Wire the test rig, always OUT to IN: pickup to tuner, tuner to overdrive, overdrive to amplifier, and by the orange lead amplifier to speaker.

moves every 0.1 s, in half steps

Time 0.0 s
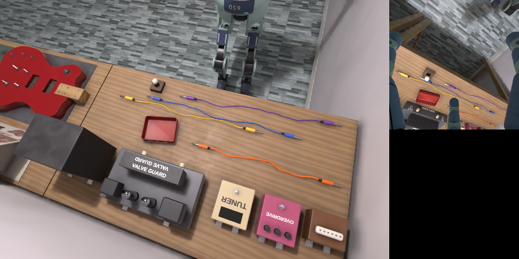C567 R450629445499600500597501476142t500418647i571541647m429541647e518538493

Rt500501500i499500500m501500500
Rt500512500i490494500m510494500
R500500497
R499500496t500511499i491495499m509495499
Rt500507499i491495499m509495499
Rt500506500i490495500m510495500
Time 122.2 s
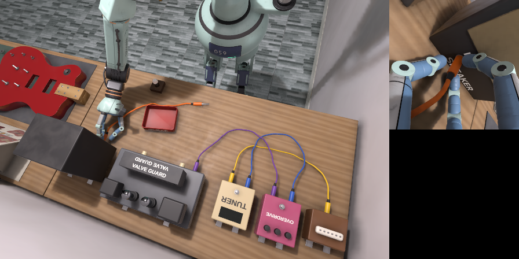C567 R389689327471543414411455508027t500479646i519511647m481511647e446587398

R513460528
R525448539501490502500
R538448542503476503500
R543458539505466503500
R543472532505462503500
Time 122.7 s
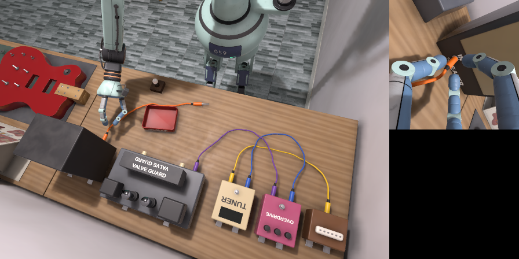C567 R398677337486544412412453491026t500479646i519511647m481511647e450575406

R543482526505462503500
R544488521505462503500
R544492518505460503500
R540496516505460503500
R538496515507460502500
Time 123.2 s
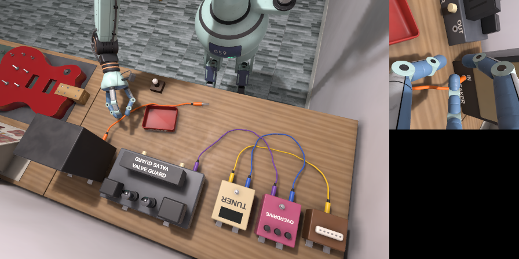C567 R411674342515549414423451459026t500479646i519511647m481511647e449572411

R538496515507460502500
R537498513505462503500
R537500510505462503500
R537498510507462505500
R537496510507462505500
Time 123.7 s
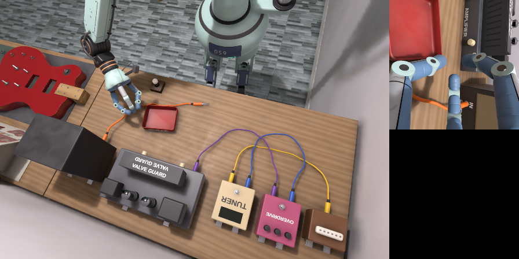C567 R421674346540554426442452434026t500479646i519511647m481511647e449572410

R539496512505462503500
R537498510505462503500
R537500510505462503500
R540500511505460503500
R542500512505460503500
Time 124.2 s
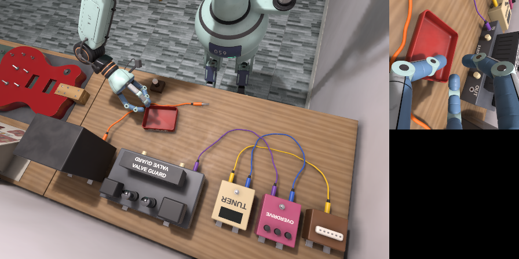C567 R433673350562560450475454415026t500479646i519511647m481511647e450574407

R542500512505462503500
R544502512505462503500
R546506514507462505500
R548508514507462505500
R551510514505462503500
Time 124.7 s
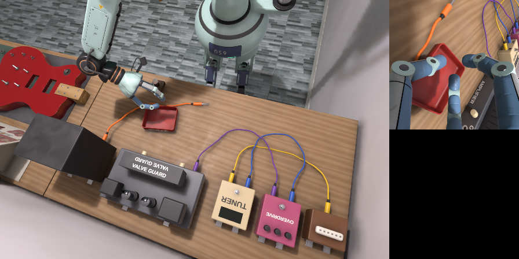C567 R446675355573564477508459409026t500479646i519511647m481511647e454574401

R558516516507462502500
R561522517505464503500
R558526519505474503500
R548526517504488502500
R527518511500496500500
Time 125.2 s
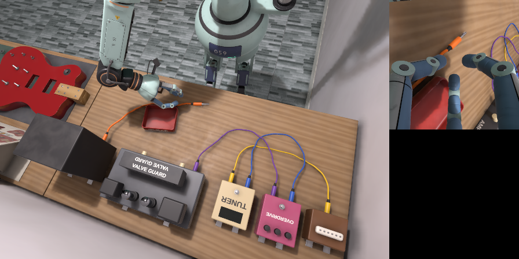C567 R460680360575566497529463412026t500479646i519511647m481511647e459573396

R508506504
hold
hold
R514508498
R527516498
R540522498500502500500
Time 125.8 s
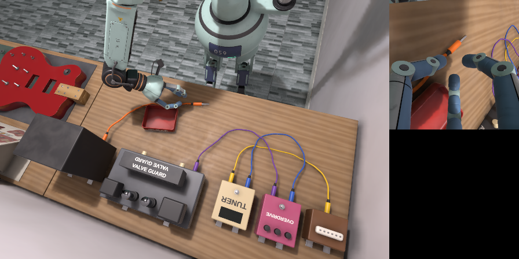C567 R464683360575566497529462412026t500479646i519511647m481511647e460573395

R546526498500504500500
R544530497501504502500
R541534496
R534532497500502500500
R526528499
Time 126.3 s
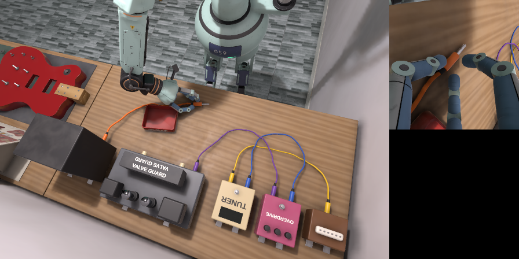C567 R475691359575566495527463411026t500479646i519511647m481511647e463575391

R514520498
R510516499
hold
Rt500508502i491495500m508494500
R503508497t500498501i496498498m502496499
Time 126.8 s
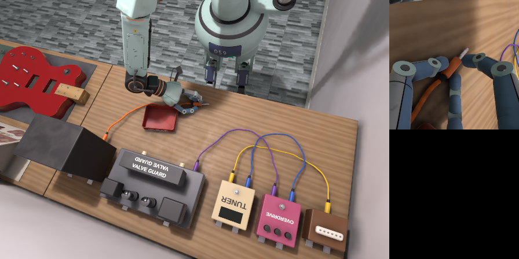C567 R477693359575566495527463411023t500483644i518511647m484512646e463576390

Rt500500501i494497497m504495498
Rt500501500i494497498m505494498
Rt500501501i495497499m504495499
hold
hold
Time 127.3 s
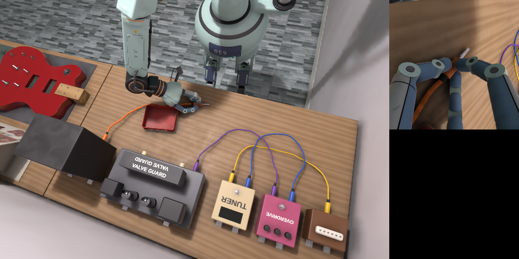C567 R477694359575566495527463411009t500487645i508505644m488510647e463576389

hold
R502502499t500502500i498499499m506494497
R500498497t500502499m507493496
R499490498t500503499i497498499
R496478501t500504498
R491468502t500503499i501500501m502496499
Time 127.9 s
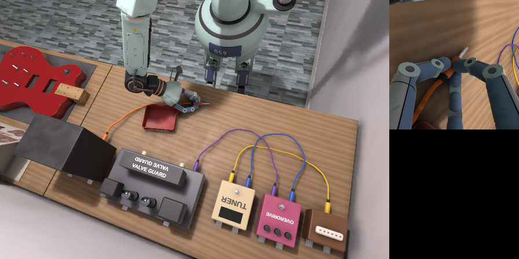C567 R477692359575566495527463411008t500486646i507504644m489509646e464574390

R490466501
R494478500m502495498
R497492500i501500500
Ri501501500m501496498
Rm501496499
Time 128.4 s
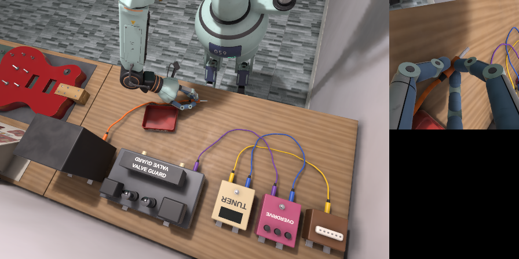C567 R476687359575566495527463411009t500485646i508504644m488508646e465571392

hold
hold
hold
R500498500
R500494500
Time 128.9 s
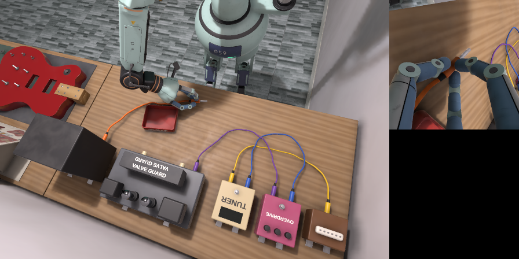C567 R476687359575566495527463411010t500486646i508505644m487508647e465571392

R497482500
R493468501500502500500
R487454500500508500500
R482446500500518497500
R475450498501528492500m504497498
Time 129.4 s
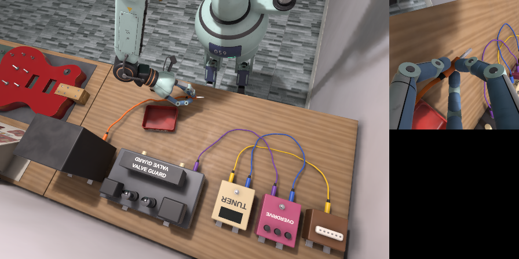C567 R473677359574566490520463410010t500486646i508505644m487508647e467565397

R472458495500532487500
R468468493498534486500
R467474491500534487500
R468480490499534490500t500504498i498499499m505496497
R470484489499536493500t500505498i498498499m506495497
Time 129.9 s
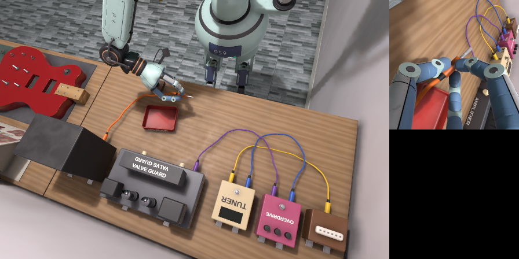C567 R465668356574558466488462408010t500486646i509505644m488508647e464563404

R470490489500536494500t500504498m504496497
R470494489500534494500t500504498m505495497
R470496489500534497500
R471496490500536497500
R473498489502536496500i500499500
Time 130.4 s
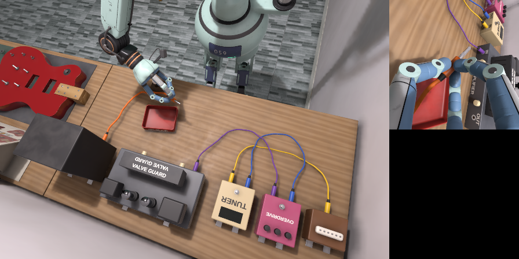C567 R456666352561555443456464418008t500487646i507504644m488508646e463560409

R474500488503534497500
R473502486502534499500
R473502486502536499500
R473504486503536497500
R474504488503534497500
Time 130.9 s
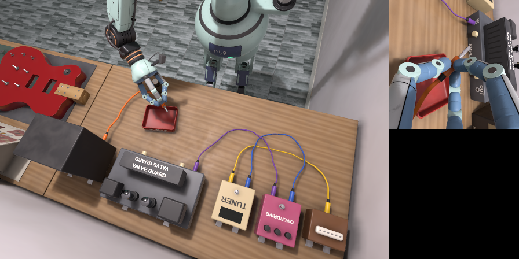C567 R448667348541555428431467436008t500486646i508503644m489508646e464558411

R476506487504534499500
R474508485504534499500
R476512484506534498500t500505498
R473514484506536498500m504495498
R475516482507534499500
